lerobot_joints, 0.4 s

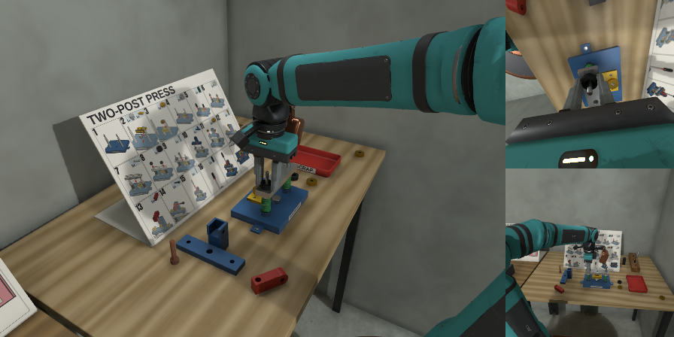R joints 41 -17 124 0 74 65, 370 -264 107, 0 0 -100, 96 -27 0, 27. Camera 245 383 530, 20 -84 -51, -97 -24 1
{"j1.pos": 40.6, "j2.pos": -17.4, "j3.pos": 123.6, "j4.pos": 0.2, "j5.pos": 73.7, "j6.pos": 65.2, "grip.pos": 24}

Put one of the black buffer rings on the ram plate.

{"j1.pos": 40.6, "j2.pos": -17.3, "j3.pos": 123.6, "j4.pos": 0.2, "j5.pos": 73.6, "j6.pos": 64.7, "grip.pos": 38}
